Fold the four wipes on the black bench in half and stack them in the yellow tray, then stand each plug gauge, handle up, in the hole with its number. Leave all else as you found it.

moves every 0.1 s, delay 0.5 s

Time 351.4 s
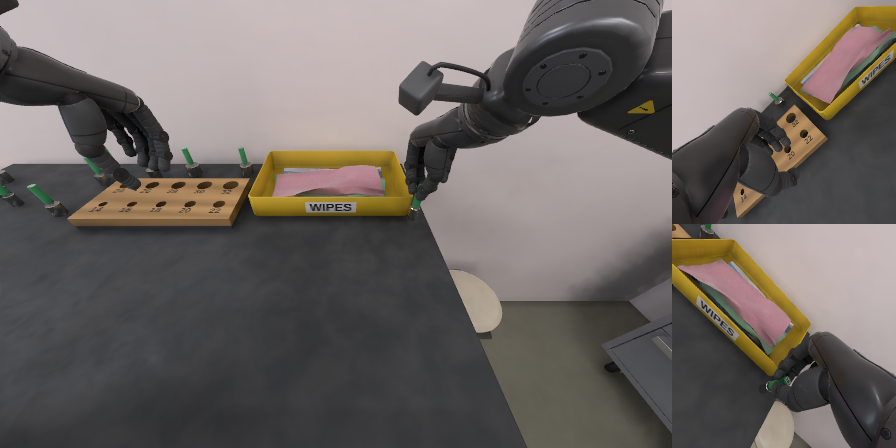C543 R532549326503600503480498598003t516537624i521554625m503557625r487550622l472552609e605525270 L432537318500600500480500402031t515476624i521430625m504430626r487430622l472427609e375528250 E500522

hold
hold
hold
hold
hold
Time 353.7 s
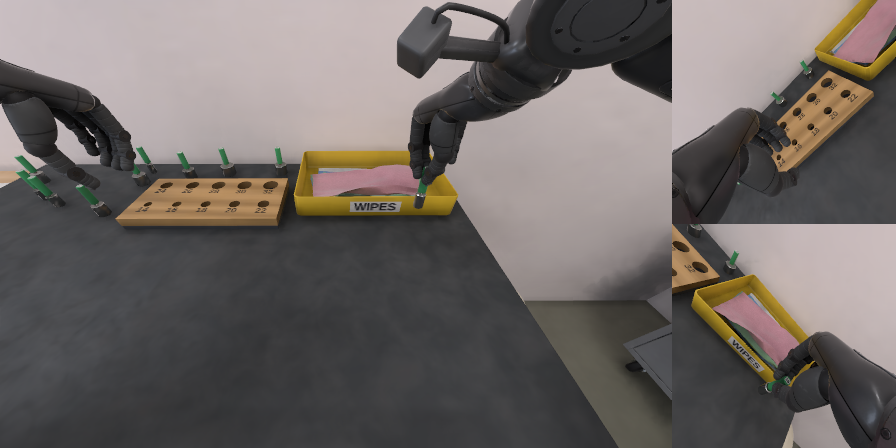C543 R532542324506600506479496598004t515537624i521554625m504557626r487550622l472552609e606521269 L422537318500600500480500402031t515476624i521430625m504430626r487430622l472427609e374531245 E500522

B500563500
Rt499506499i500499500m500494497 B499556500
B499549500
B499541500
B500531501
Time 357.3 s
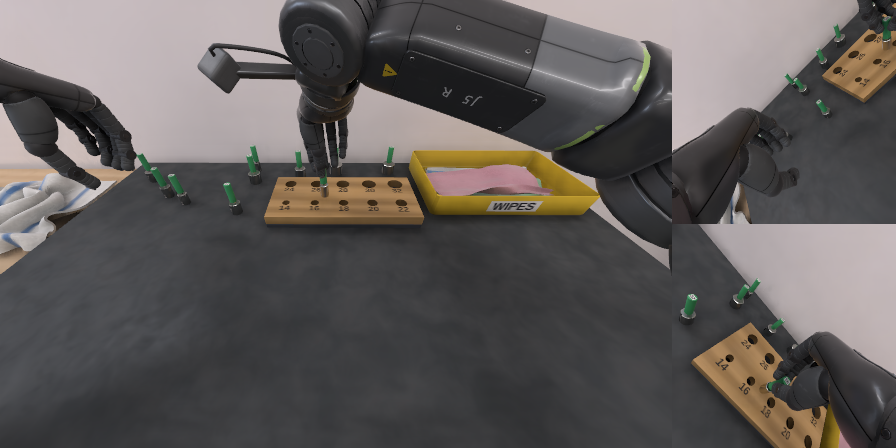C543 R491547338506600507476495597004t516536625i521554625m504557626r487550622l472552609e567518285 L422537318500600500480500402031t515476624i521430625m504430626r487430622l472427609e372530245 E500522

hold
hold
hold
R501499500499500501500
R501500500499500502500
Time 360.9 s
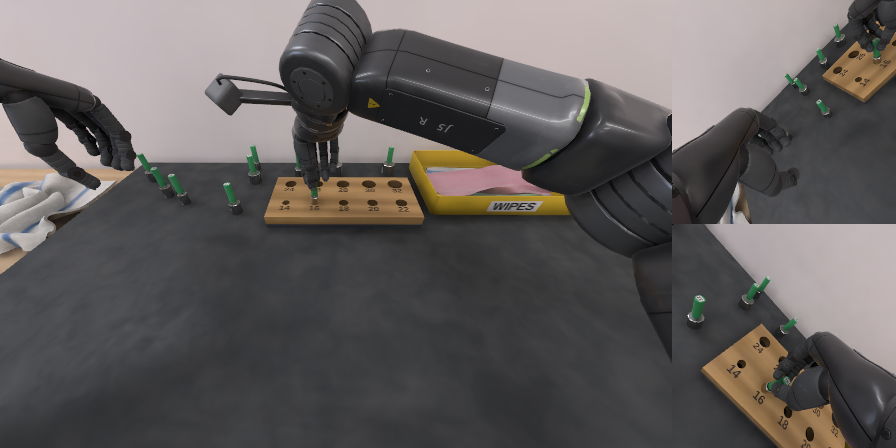C543 R488555340501600503476498597004t516537624i521554625m504557626r487550622l472552609e566523287 L422537318500600500480500402031t515476624i521430625m504430626r487430622l472427609e372530245 E500522

R501504499t499507498i499499499
R501505499t499508497i499498499m501494497
Rt499509497
hold
hold
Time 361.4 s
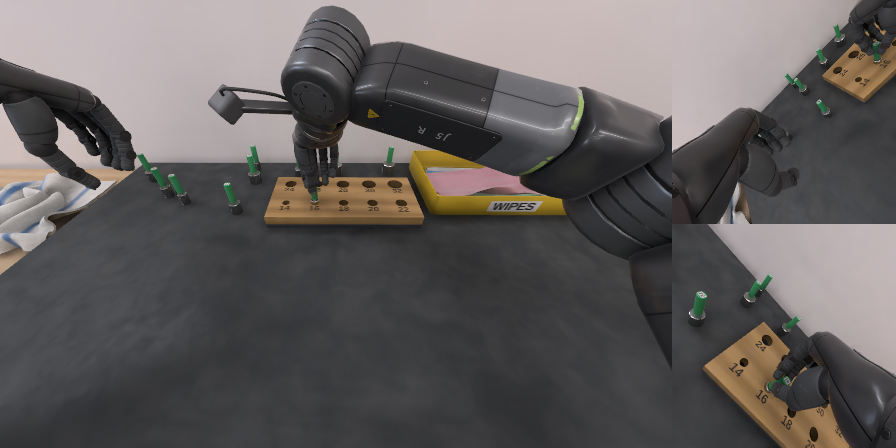C543 R488557340501600503476497597003t516537624i521554625m504556625r487550622l472552609e567524287 L422537318500600500480500402031t515476624i521430625m504430626r487430622l472427609e372530246 E500522

R501504499t499504499m500497499
Rt500499500i500499500m500499500
Ri500501500m500501500r500501500l500501500
Rt500499500i500502500m500502500r500502500l500502500
R502500499t500499500i500503500m500502500r500503500l500503500
Rt500498500i500504500m500503500r500504500l500504500
Rt499492500i500510500m500509500r500511500l500509500
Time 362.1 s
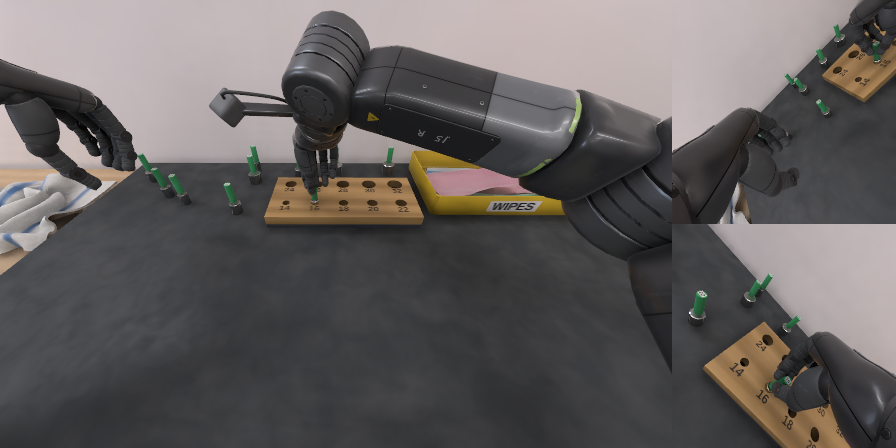C543 R487558340501600503476497597003t516537624i521554625m504556625r487550622l472552609e567525288 L422537319500600500480500402031t515476624i521430625m504430626r487430622l472427609e372531246 E500522

Ri500510500m500508500r500515500l500513500
hold
Rr500506500l500507500
hold
hold
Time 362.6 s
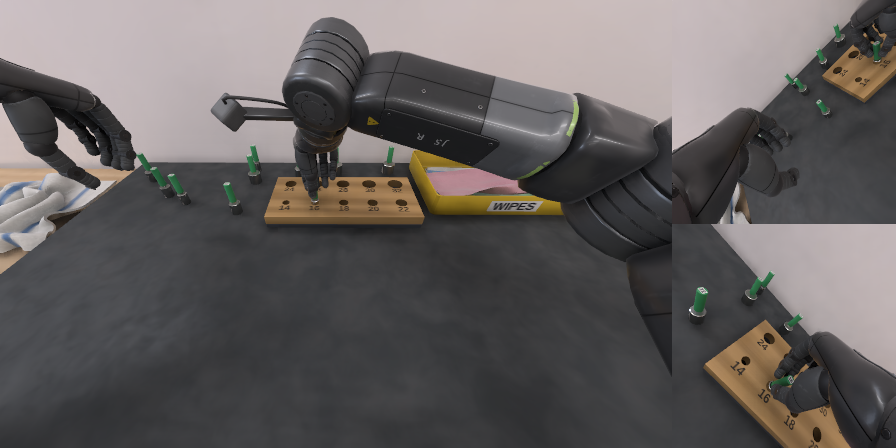C543 R488559340501600503476498597011t516533624i521558625m504560625r487554622l472556609e567525287 L422537318500600500480500402031t515476624i521430625m504430626r487430622l472427609e372530245 E500522

R501497499
R501496499
R501492499
R501489499
R501485499
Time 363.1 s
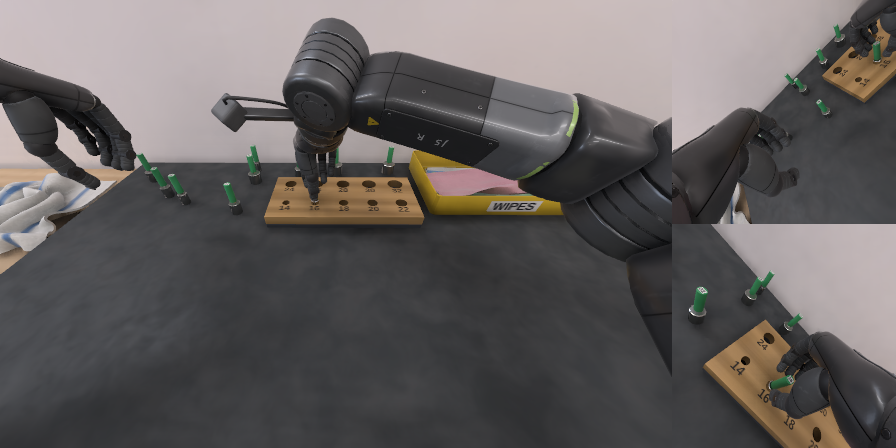C543 R488559340501600503476498597025t515527624i521567625m504567625r487568622l472569609e567525287 L422537318500600500480500402031t515476624i521430625m504430626r487430622l472427609e372530245 E500522

R500483499
R500482499
R500483499
R501487498
R501493498
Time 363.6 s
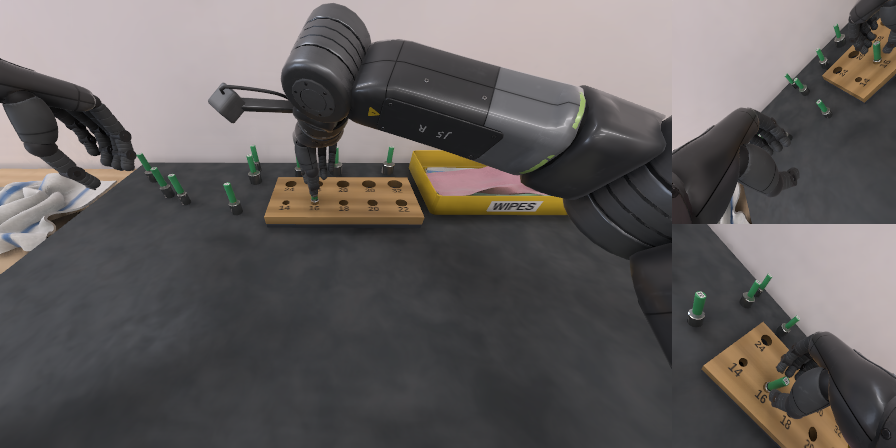C543 R488556340501600503476498597026t515526624i521567625m504567625r487568622l472569609e567524287 L422537318500600500480500402031t515476624i521430625m504430626r487430622l472427609e372530245 E500522

hold
hold
hold
B502504500
B508514500
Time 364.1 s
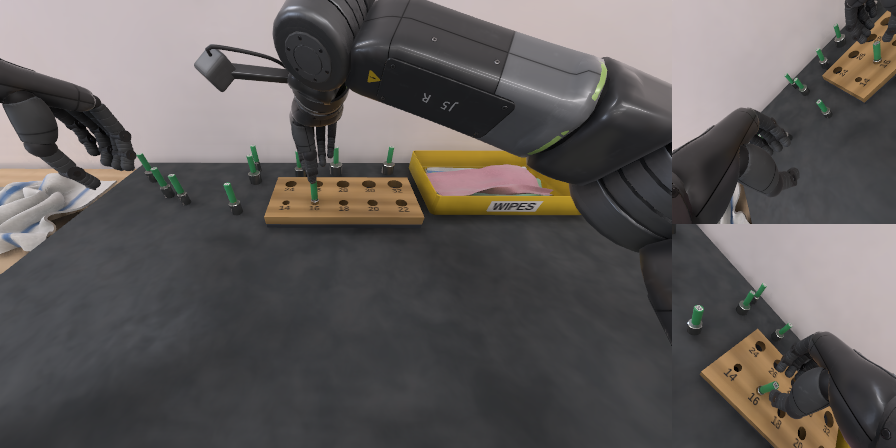C543 R488549340501600503476498597026t515526624i521567625m504567625r487568622l472569609e565521286 L422537318500600500480500402031t515476624i521430625m504430626r487430622l472427609e372530245 E500522

B516528499
B522537499
B522538499
B517529499
B508514499
R508494495
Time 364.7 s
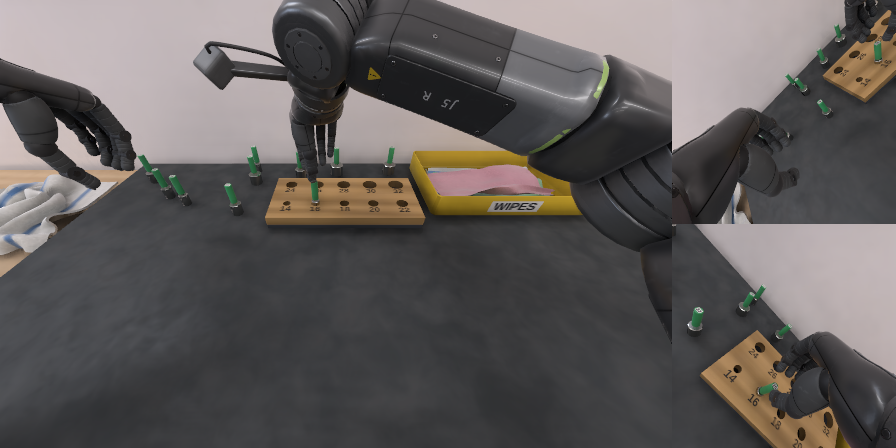C543 R487549340501600503476497597026t515526624i521567625m504567625r487568622l472569609e563521287 L422536318500600500480500402031t515476624i521430625m504430626r487430622l472427609e371531246 E500522

hold
hold
hold
hold
hold
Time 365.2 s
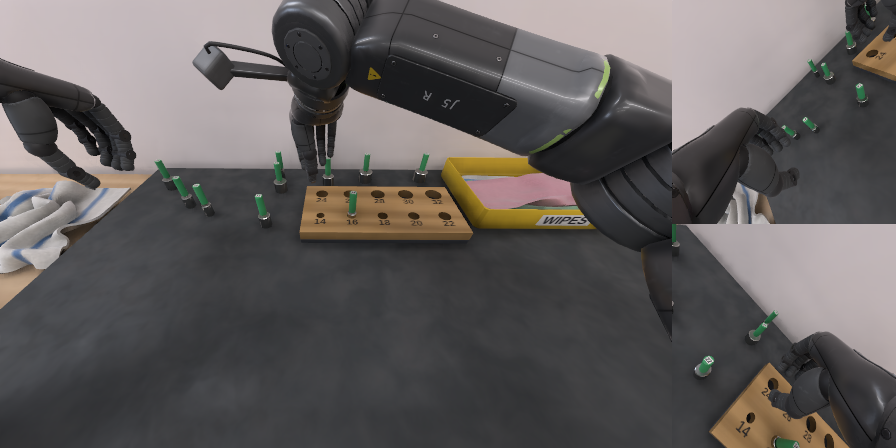C543 R489549339502600503476498597026t515526624i521567625m504567625r487568622l472569609e568520285 L423537318501600500480500402031t515476624i521430625m504430626r487430622l472427609e374530245 E500522

hold
hold
hold
hold
R502499505t500501500i500501500r500499500l500499500
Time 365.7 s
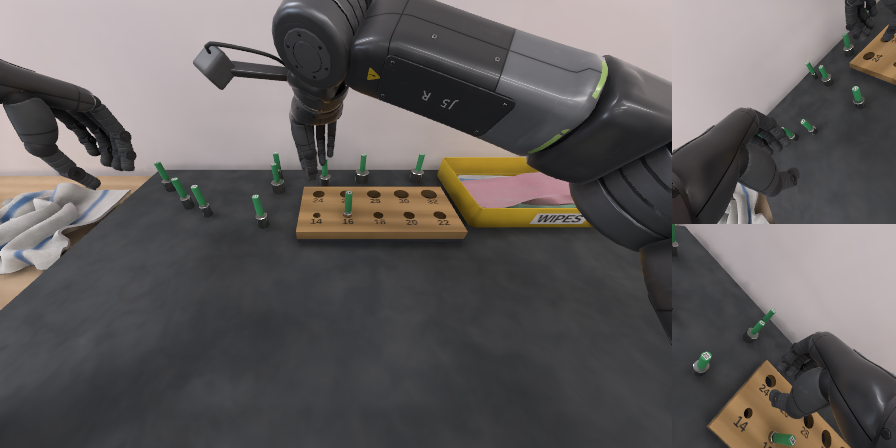C543 R487549340502600503476498597026t515526624i521567625m504567625r487568622l472569609e565520286 L422537318500600500480500402031t515476624i521430625m504430626r487430622l472427609e372530245 E500522

R504498513500499500500t500505499i500499500m500499500
R506498522499498501500t500501500i500499500
R506498528499498501500t500504499
R507498532499498501500t500498500
R507498533499498500500
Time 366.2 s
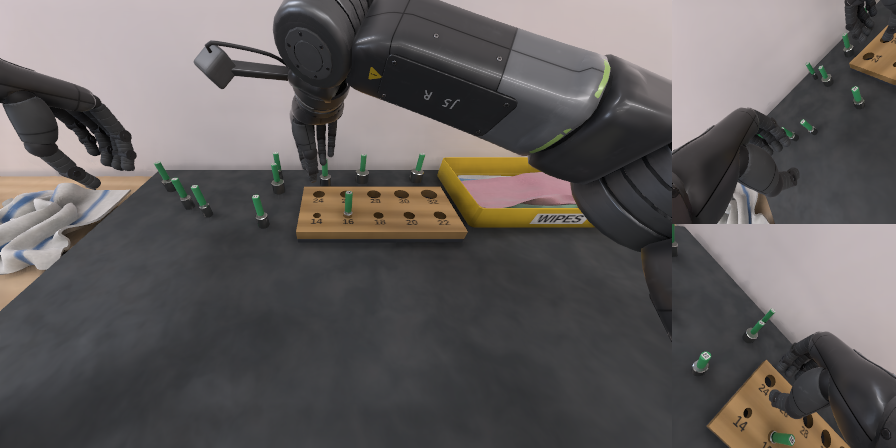C543 R488549340501600503476498597026t515526624i521567625m504567625r487568622l472569609e565520286 L422537318500600500480500402031t515476624i521430625m504430626r487430622l472427609e372530245 E500522

R507497532499497500500
R507498531
R506503523500499501500
R504509514
R503512507
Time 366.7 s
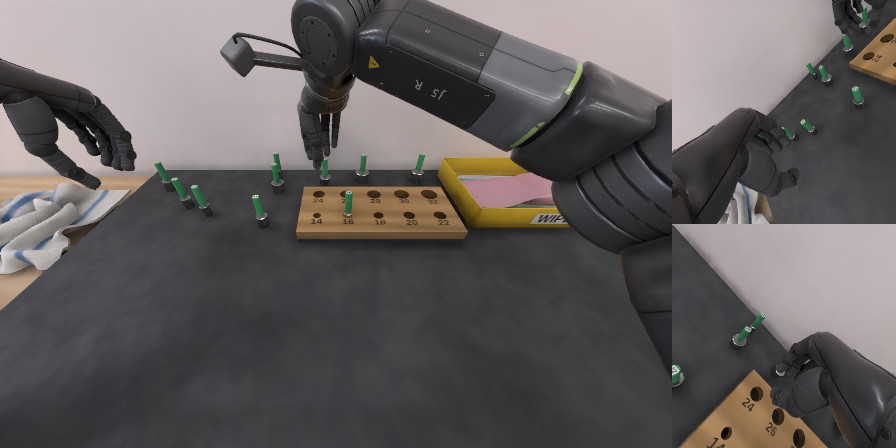C543 R490548351501600501473499596021t515530624i521566625m504566625r487567622l472569609e561522287 L422537318500600500480500402031t515476624i521430625m504430626r487430622l472427609e372530245 E500522

R502511505501500500500
R502509503
R501509501
R501508499
R501508499
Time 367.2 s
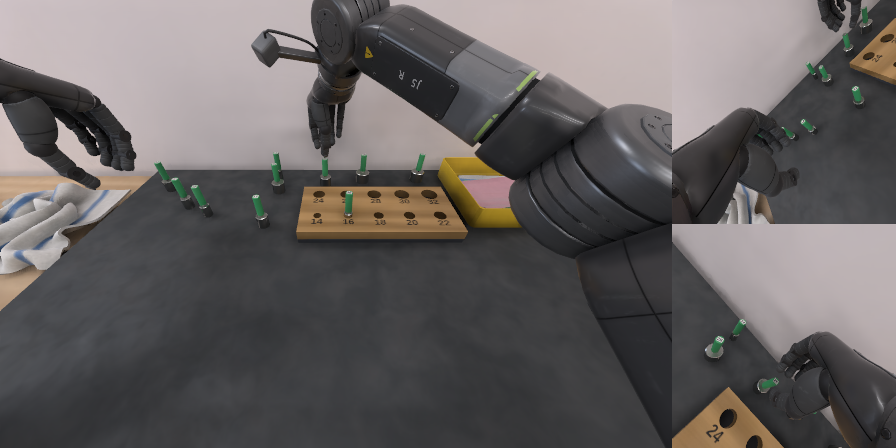C543 R492550364500600499470501596024t515527624i521566625m504566625r487567622l472569609e554525288 L422537318500600500480500402031t515476624i521430625m504430626r487430622l472427609e372530245 E500522

R502507499
R501507499
R501506498
R501505498
hold
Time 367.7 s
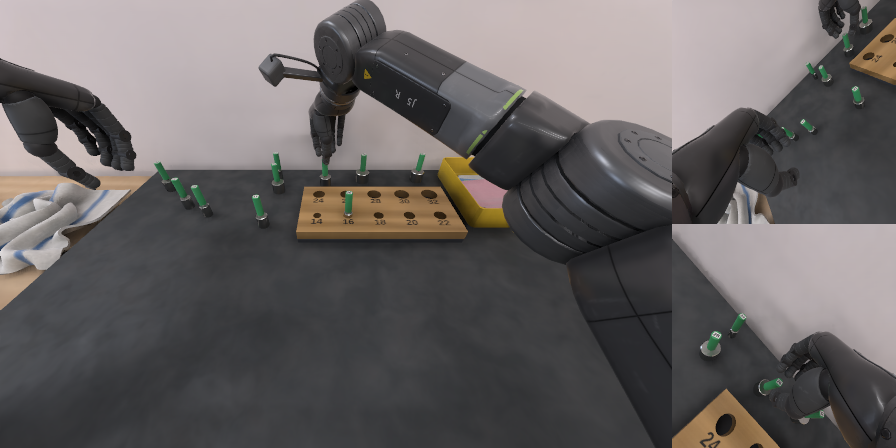C543 R492555366500600500470500596024t515527624i521566625m504566625r487567622l472569609e554527289 L422537318500600500480500402031t515476624i521430625m504430626r487430622l472427609e372530245 E500522

R501500499
hold
hold
hold
R500498499t500501500i500498500m500498500r500497500l500497500
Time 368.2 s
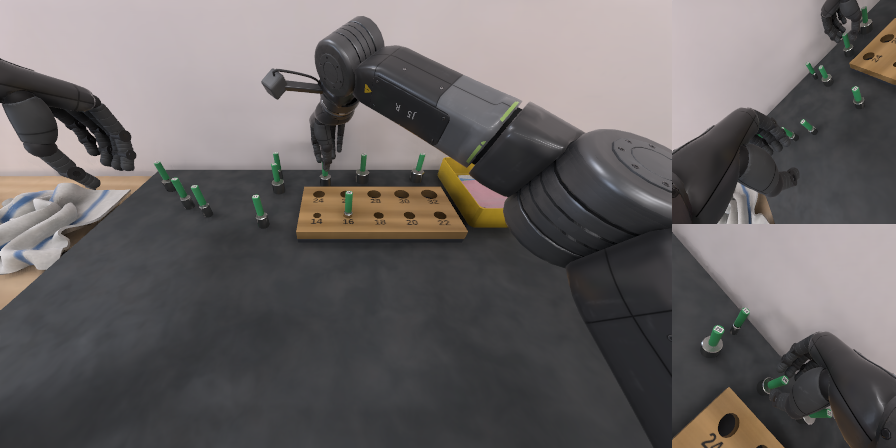C543 R492559366500600500470500596024t515527624i521566625m504566625r487567622l472569609e556529289 L422537318500600500480500402031t515476624i521430625m504430626r487430622l472427609e372530245 E500522

Rt500503500i500496500m500496500r500495500l500495500
Rm500496500r500495500l501495500
Rt500503500i500496500m500496500r500494500l501495500
Rt500503500i500496500m500496500r500494500l500495500
Ri500496500m500495500r500494500l500496500
Rt499503500i500496500m500495500r500494500l500496500
Rt499503500i500496500m500495500r500494500l500495500
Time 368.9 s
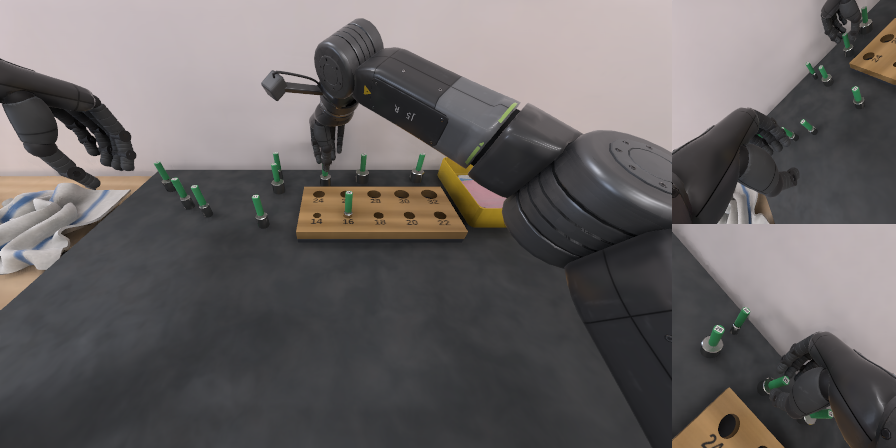C543 R492559366500600500470500596021t515528624i521564625m504564625r487565622l472566609e556529289 L422537318500600500480500402031t515476624i521430625m504430626r487430622l472427609e372530245 E500522

Rt500503500i500496500m500495500l500495500
Rt500499500i500495500m500500499l500496500
Ri500495500m500501499
Rt500504499i500499499m500498499r500498500l500497500
Rt501510498i500499499m500496500
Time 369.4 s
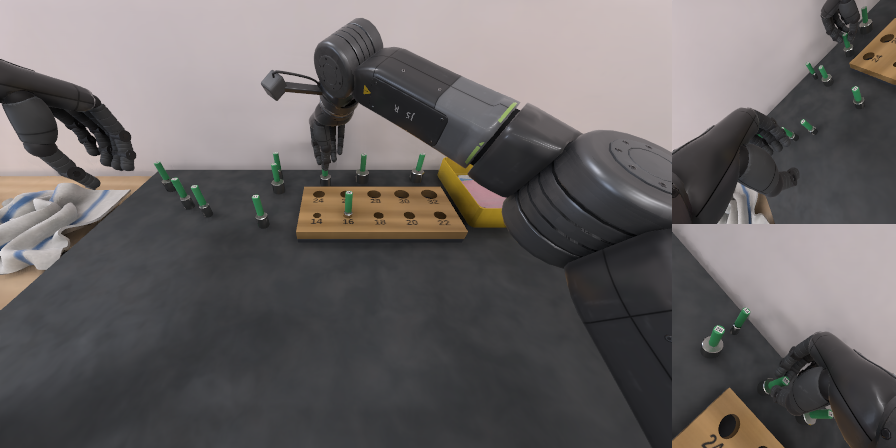C543 R492559366500600500470500596010t515533624i521558625m504558625r487555622l472559609e556529289 L422537318500600500480500402031t515476624i521430625m504430626r487430622l472427609e372530245 E500522

Rt501509498
Ri500498499m500496499
Ri500496498
hold
Rm501495498
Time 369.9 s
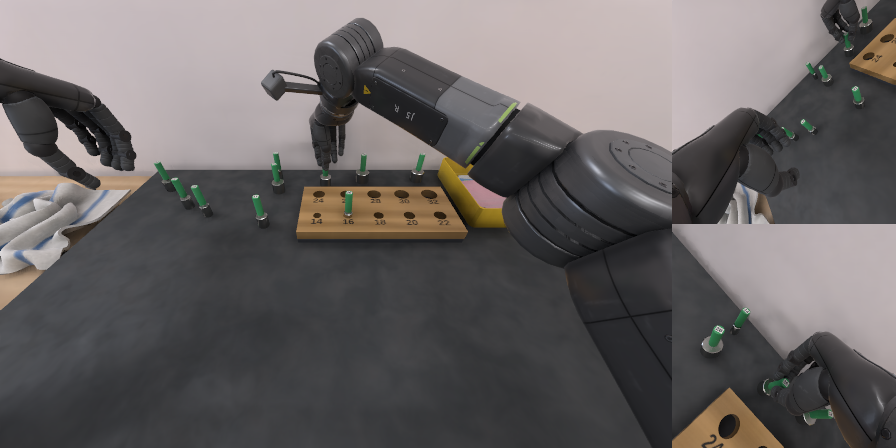C543 R492559366500600500470500596006t515533624i521554625m504556625r487550622l472552609e556529289 L422537318500600500480500402031t515476624i521430625m504430626r487430622l472427609e372530245 E500522

hold
hold
hold
hold
R502498498
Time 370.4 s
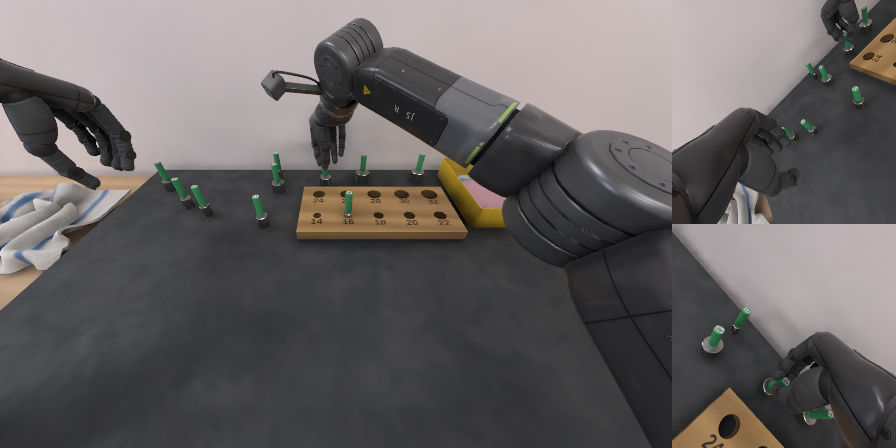C543 R492559366500600500470500596004t516535624i521553625m504556626r487549622l472551609e556529289 L422537318500600500480500402031t515476624i521430625m504430626r487430622l472427609e372530245 E500522

Rt500507498i499498500m500494497r500499500
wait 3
R501496499
R501495499
R501493499
R501493498
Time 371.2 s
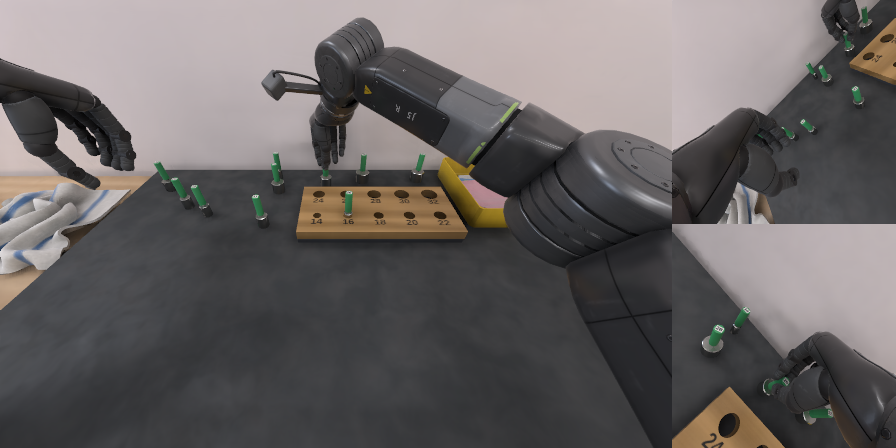C543 R492559366500600500470500596004t516535624i521554625m503555626r487549622l472551609e556529289 L422537318500600500480500402031t515476624i521430625m504430626r487430622l472427609e372530245 E500522

R501490498
R501487498
R501484499t499508498i500497499m501494497
R501484499t499509497i500496498m501493496
R501484499t499510497
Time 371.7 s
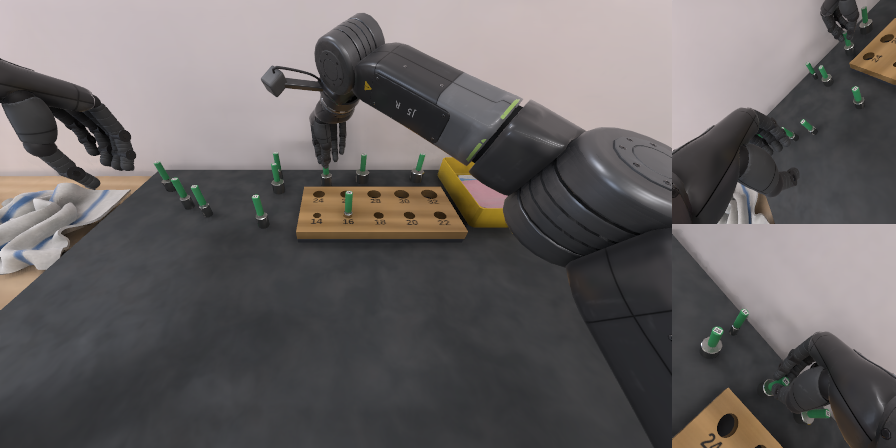C543 R492558366500600500471500596004t516535624i521554625m503555626r487549622l472551609e556529289 L422537318500600500480500402031t515476624i521430625m504430626r487430622l472427609e372530245 E500522

R501486498
R501488498
R501490499
R501493499
hold
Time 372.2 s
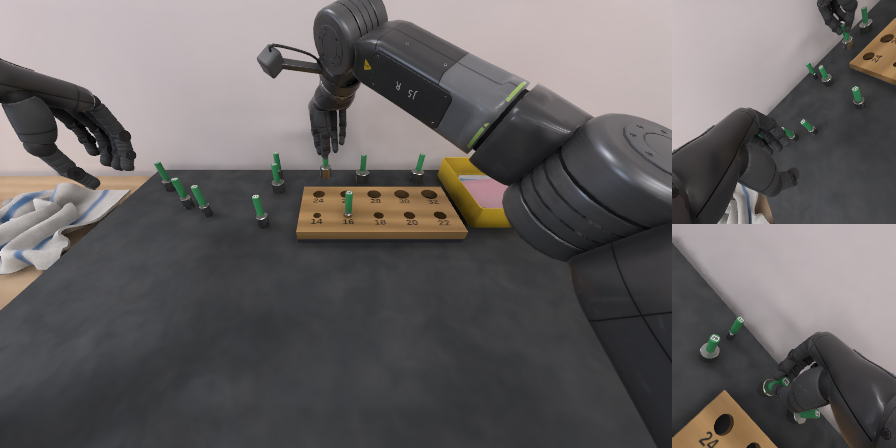C543 R492551366500600500471500596004t515535624i521553625m504555625r487549622l472551609e553525288 L422537318500600500480500402031t515476624i521430625m504430626r487430622l472427609e372530245 E500522

hold
hold
R504499494
R508499489
R513499482
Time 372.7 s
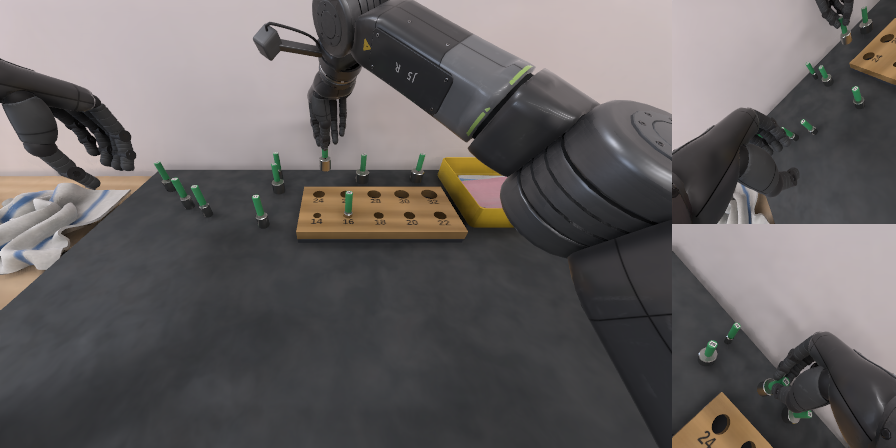C543 R492547366500600500470500596004t515535624i521553625m504555625r487549622l472551609e551523288 L422537318500600500480500402031t515476624i521430625m504430626r487430622l472427609e372530245 E500522

R515499477
R516499474500499500500
R516499474
R516499475
R516500476
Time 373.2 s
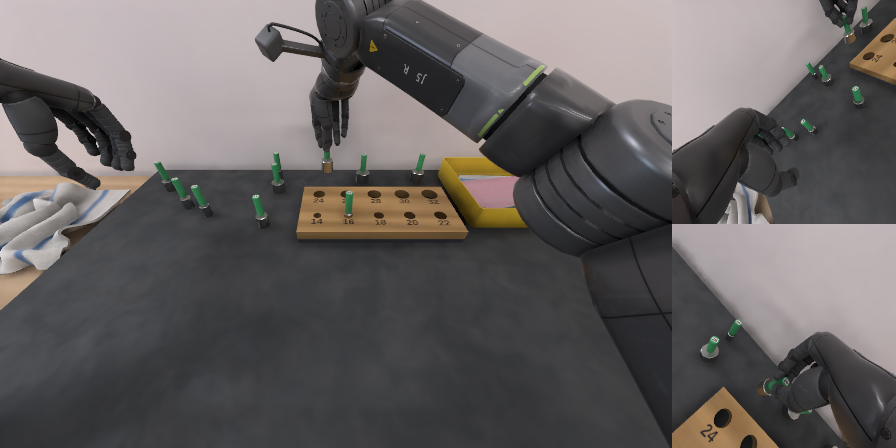C543 R494548363500600500470500596004t515536624i521553625m504555625r487549622l472551609e555523288 L422537318500600500480500402031t515476624i521430625m504430626r487430622l472427609e372530245 E500522

R512502482
R507504489
R504506494
R503506495
R503504497
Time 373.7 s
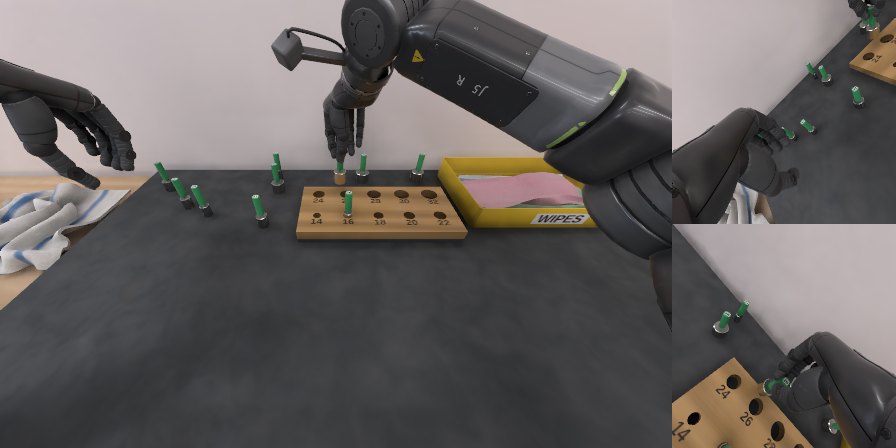C543 R501548352500600501470499595004t515536624i521553625m504555625r487549622l472551609e570523286 L422537318500600500480500402031t515476624i521430625m504430626r487430622l472427609e372530245 E500522

hold
hold
Ri500498499m501492496
hold
R500498498
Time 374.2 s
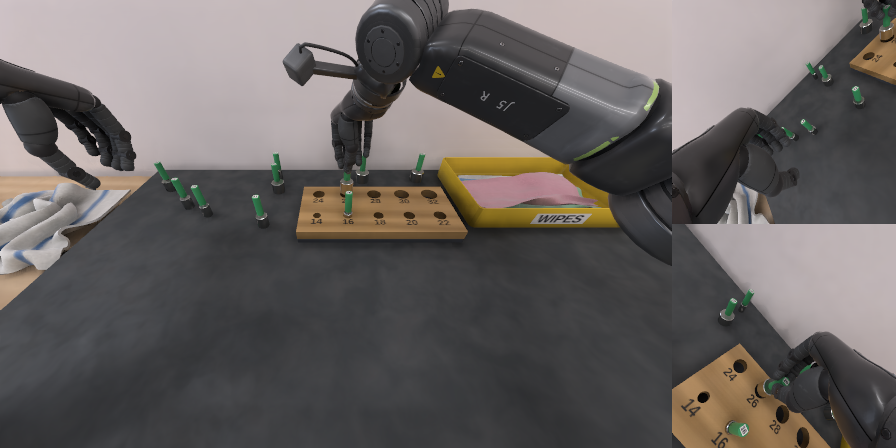C543 R504551347500600500470500595004t515536624i521553625m504555625r487549622l472551609e577525285 L422537318500600500480500402031t515476624i521430625m504430626r487430622l472427609e372530245 E500522

R500499498500501500500
hold
R501500499
R501500499
hold
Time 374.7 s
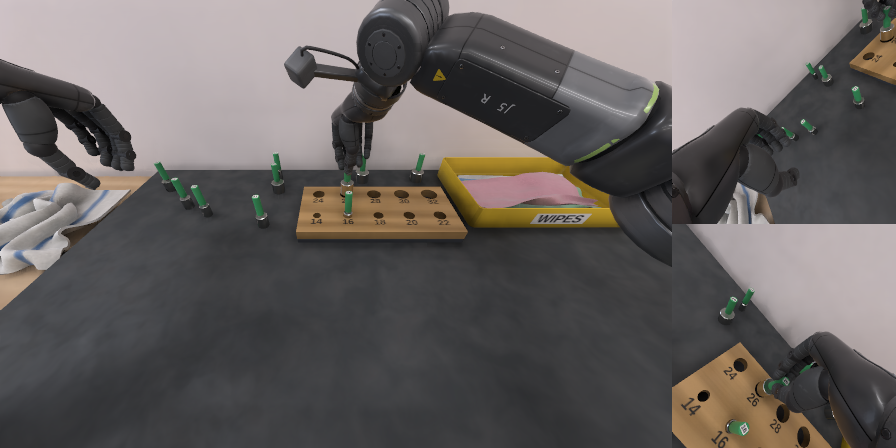C543 R504551348500600500470500595004t515536624i521554625m504555625r487549622l472551609e577525285 L422537318500600500480500402031t515476624i521430625m504430626r487430622l472427609e372530245 E500522

R501500499
R501500499
R501501499
R501501499
R501501499
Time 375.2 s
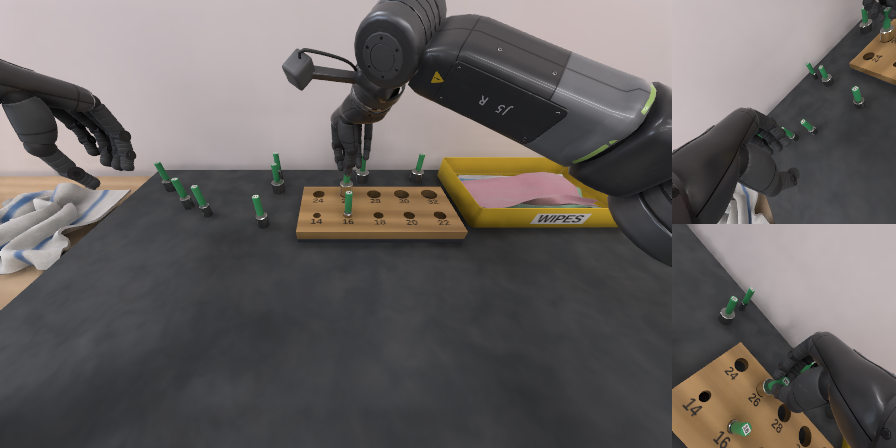C543 R504552347500600500471500596004t515536624i521554625m504555625r487549622l472551609e577525285 L422537318500600500480500402031t515476624i521430625m504430626r487430622l472427609e372530245 E500522

hold
hold
hold
R501500499
R501502499
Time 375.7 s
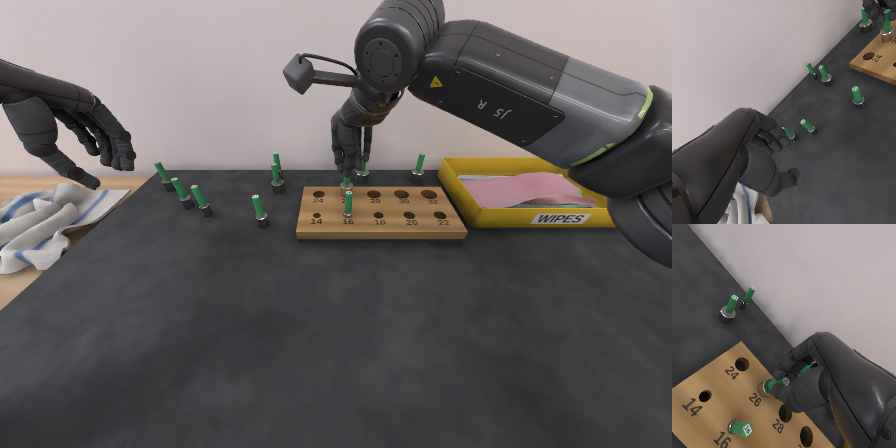C543 R504553347500600500471500596004t515536624i521554625m504555625r487549622l472551609e577526285 L422537318500600500480500402031t515476624i521430625m504430626r487430622l472427609e372530245 E500522

R501504499
R501504499
R501504498
R501503498
R501502499
R501501499
R501501499
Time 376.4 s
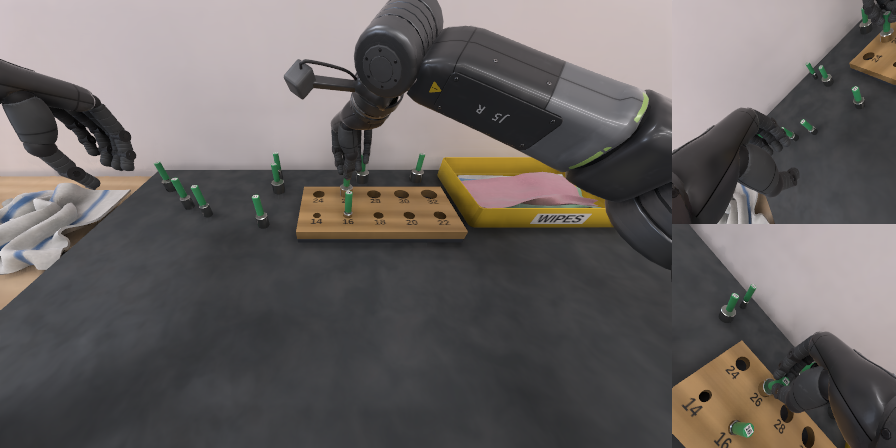C543 R504554347500600500471500596004t515536624i521554625m504555625r487549622l472551609e577526285 L422537318500600500480500402031t515476624i521430625m504430626r487430622l472427609e372530245 E500522

hold
hold
R501499499t498507498i499498500m500494497
Rt499502499i500499500m500498499
Rt500499500i500501500m500501500r500501500l500501500
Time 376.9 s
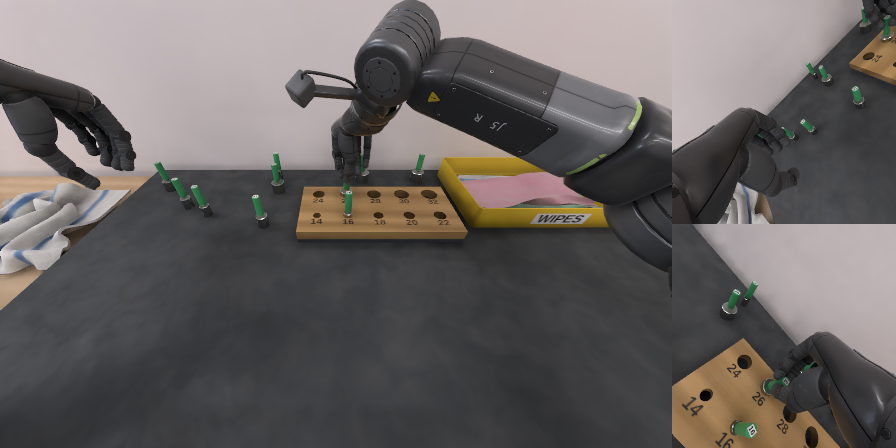C543 R504556347500600500471500596004t515536624i521554625m504555625r487549622l472551609e578527286 L422537318500600500480500402031t515476624i521430625m504430626r487430622l472427609e372530245 E500522

Rt500499500r500502500l500502500
Rt500498500i500502500m500502500r500503500l500503500
Rt500498500i500503500m500502500r500503500l500503500
Rt500494500i500507500m500508500r500507500l500506500
Rt500494500i500509500m500509500r500513500l500510500
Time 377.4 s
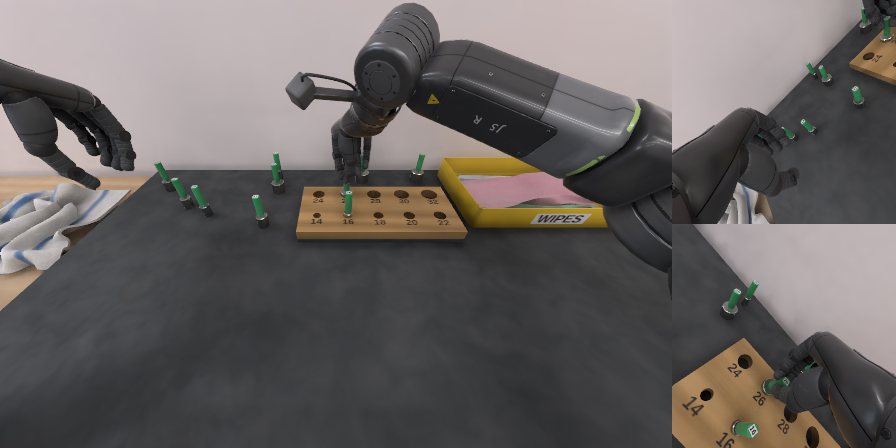C543 R504557347500600500471500596005t515535624i521554625m503556626r487549622l472551609e578528286 L422537318500600500480500402031t515476624i521430625m504430626r487430622l472427609e372530245 E500522

Rt500496500i500508500r500510500l499512500
Rr500509500l500510500
hold
hold
hold
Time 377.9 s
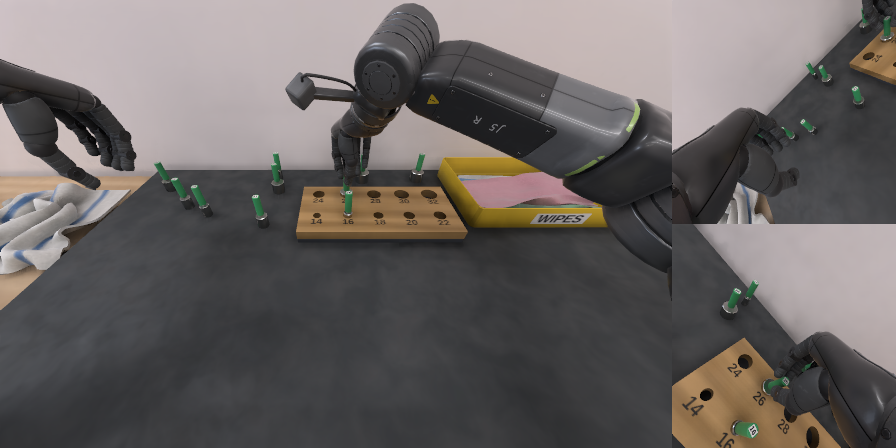C543 R504557347500600500471500596012t515531624i521558625m503560626r487553622l472555609e578528286 L422537318500600500480500402031t515476624i521430625m504430626r487430622l472427609e372530245 E500522

R501497499
R501494499
R501489499
R501486499
R501484499
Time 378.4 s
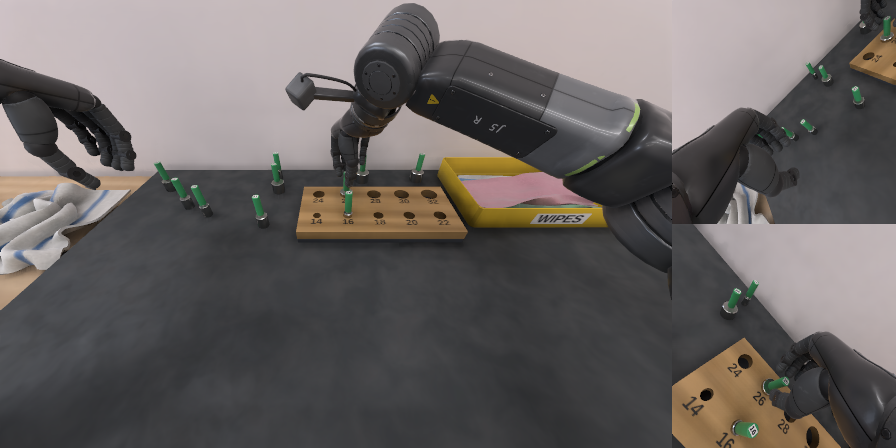C543 R504557347500600500471500596024t515527624i521566625m503567626r487566622l472569609e578528286 L422537318500600500480500402031t515476624i521430625m504430626r487430622l472427609e372530245 E500522

R501484498
R501486499
R501489499
R501494499
hold
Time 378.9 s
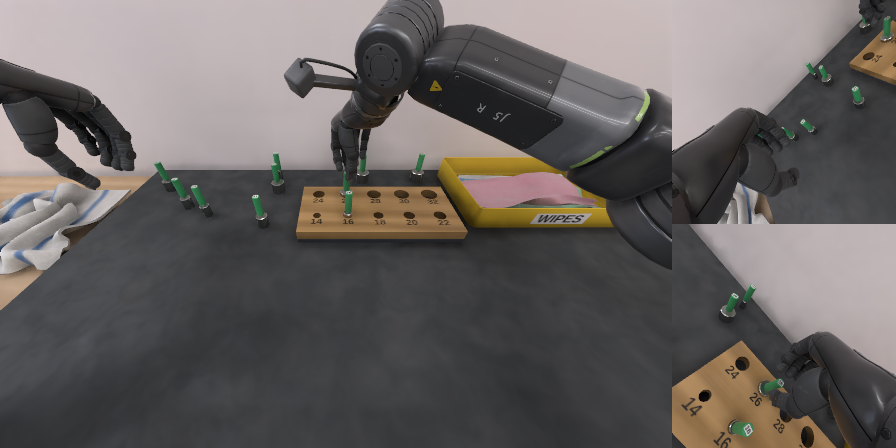C543 R504553347500600500471500596024t515527624i521566625m503567626r487567622l472569609e577526285 L422537318500600500480500402031t515476624i521430625m504430626r487430622l472427609e372530245 E500522

hold
R503499505501501500500m501499499
R506499512501503500500
R510499521500505501500
R513499526500506501500
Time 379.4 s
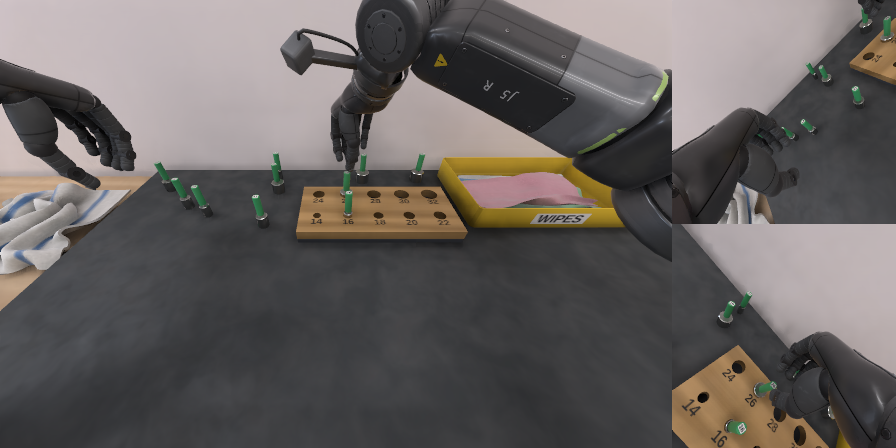C543 R504548347500600500471500596024t515527624i521566625m503567626r487567622l472569609e576523285 L422537318500600500480500402031t515476624i521430625m504430626r487430622l472427609e372530245 E500522

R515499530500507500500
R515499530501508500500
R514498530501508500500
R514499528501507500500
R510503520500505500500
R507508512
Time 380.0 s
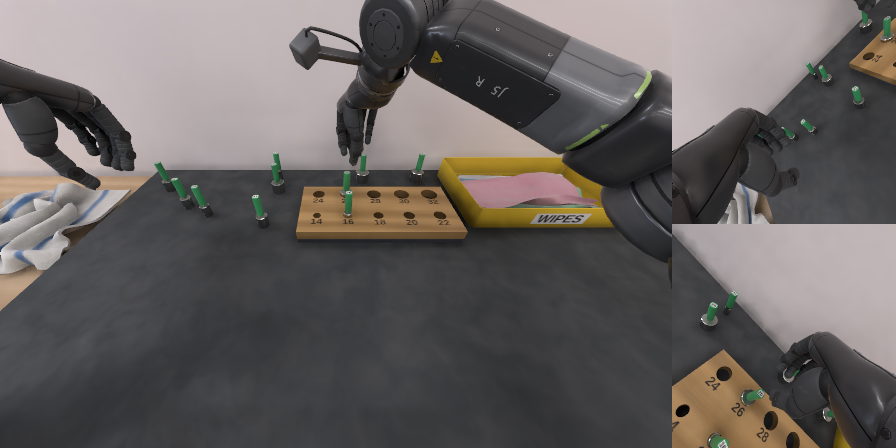C543 R508548356500600500477500597023t515527624i521566625m504566625r487567622l472569609e572524286 L422537318500600500480500402031t515476624i521430625m504430626r487430622l472427609e372530245 E500522

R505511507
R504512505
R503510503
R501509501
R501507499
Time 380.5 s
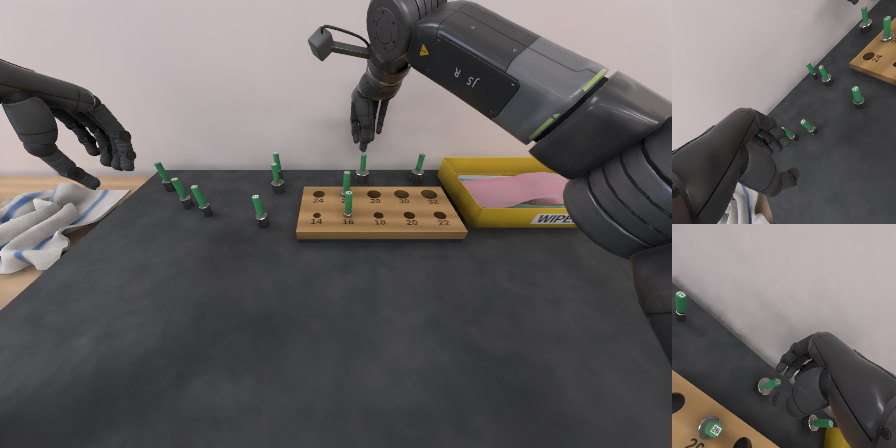C543 R513549368500600500487500599023t515527624i521566625m504566625r487567622l472569609e566524287 L422537318500600500480500402031t515476624i521430625m504430626r487430622l472427609e372530245 E500522

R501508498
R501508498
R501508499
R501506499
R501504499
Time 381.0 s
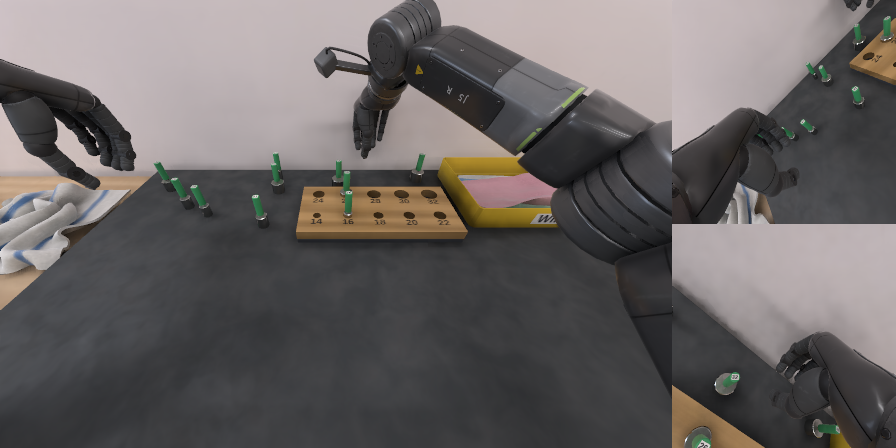C543 R514555371500600500488500599023t515527624i521566625m504566625r487567622l472569609e566528288 L422537318500600500480500402031t515476624i521430625m504430626r487430622l472427609e372530245 E500522

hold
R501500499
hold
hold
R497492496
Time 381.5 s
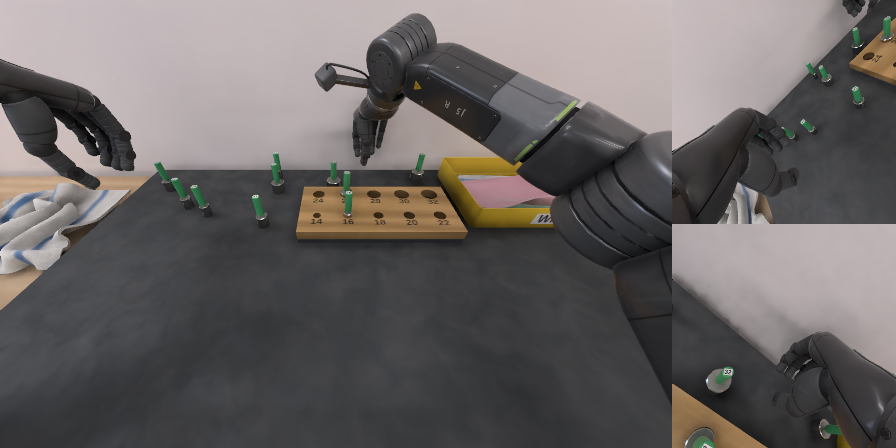C543 R514558371500600500488500599023t515527624i521566625m504566625r487567622l472569609e568529288 L422537318500600500480500402031t515476624i521430625m504430626r487430622l472427609e372530245 E500522

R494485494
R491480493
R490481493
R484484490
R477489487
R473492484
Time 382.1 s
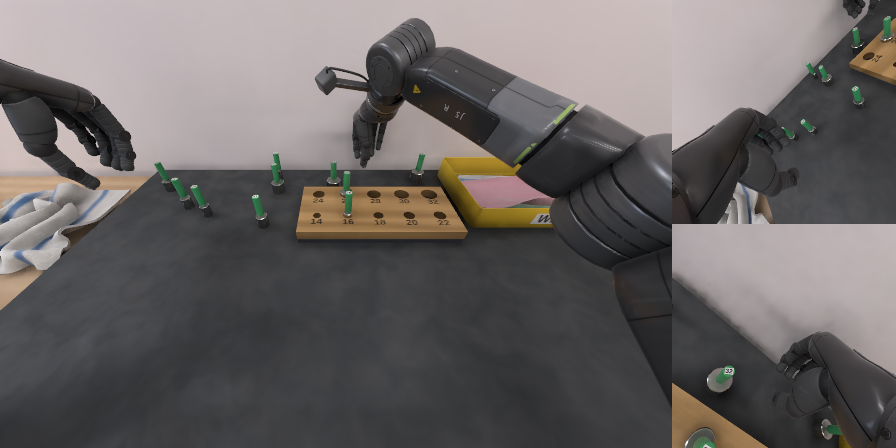C543 R514559371500600500488500599023t515527624i521566625m504566625r487567622l472569609e568529288 L422537318500600500480500402031t515476624i521430625m504430626r487430622l472427609e372530245 E500522

R473493485
R481498488
R489504493
R495508496
R496508497
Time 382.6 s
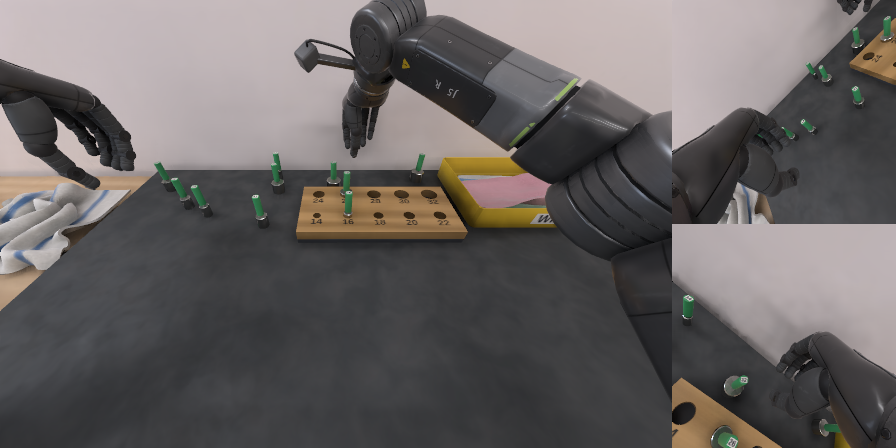C543 R507551367500600500488500599023t515527624i521566625m504566625r487567622l472569609e563525288 L422537318500600500480500402031t515476624i521430625m504430626r487430622l472427609e372530245 E500522

R498508497
R500507498
R501508498
R501508499
R501508499
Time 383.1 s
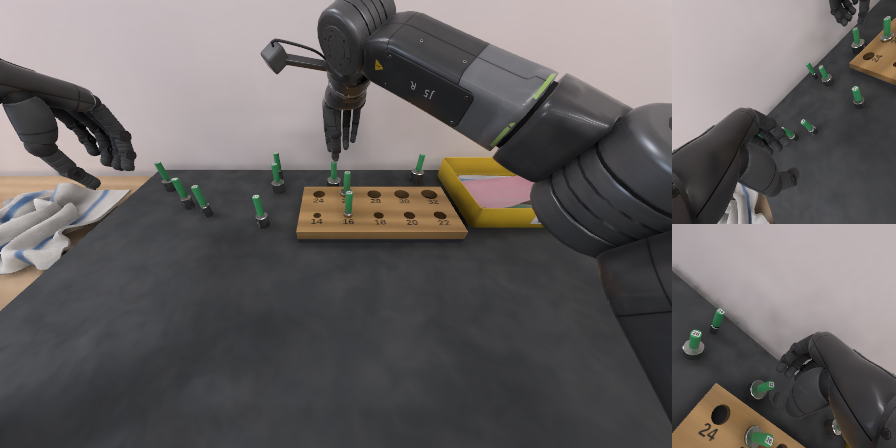C543 R498552363500600500488500599023t515527624i521566625m504566625r487567622l472569609e559525288 L422537318500600500480500402031t515476624i521430625m504430626r487430622l472427609e372530245 E500522

R501508499
R501506498
R501504499
R501501499
hold
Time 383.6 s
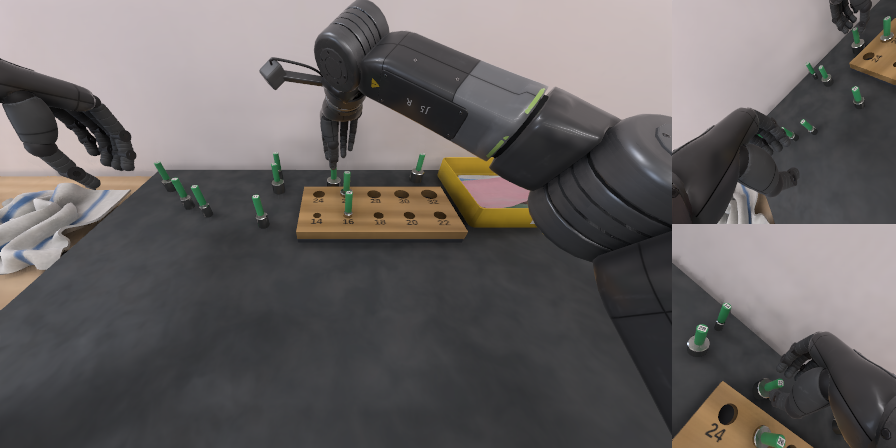C543 R497556363500600500488500599023t515527624i521566625m504566625r487567622l472569609e560527289 L422537318500600500480500402031t515476624i521430625m504430626r487430622l472427609e372530245 E500522

hold
hold
hold
R500498498t500502500i500499500m500498500r500497500l500497500
Rt500504500i500497500m500496500r500494500l500495500
